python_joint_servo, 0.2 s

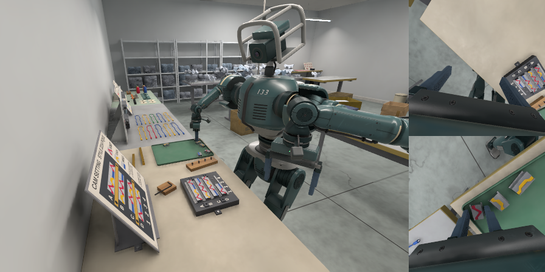R joints 83 130 -120 126 -109 59 -149, 117 -498 24, 0 0 -100, 52 85 0, 34. L joints 136 90 -122 133 -81 100 -113, 297 349 232, 0 0 -100, 39 -92 0, 110. Torso joints 424. Base. Camera 752 634 574, -49 -79 -38, -85 53 0
right.servo_j([1.442, 2.274, -2.092, 2.195, -1.894, 1.023, -2.602])
right.gripper.move(0.034)
left.servo_j([2.370, 1.569, -2.127, 2.318, -1.406, 1.744, -1.973])
left.gripper.move(0.110)
torso.move(0.424)
base.move(0.000, 0.000, 0.000)

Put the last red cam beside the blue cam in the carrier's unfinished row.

right.servo_j([1.439, 2.272, -2.090, 2.195, -1.893, 1.023, -2.610])
right.gripper.move(0.012)
left.servo_j([2.371, 1.568, -2.127, 2.318, -1.405, 1.744, -1.973])
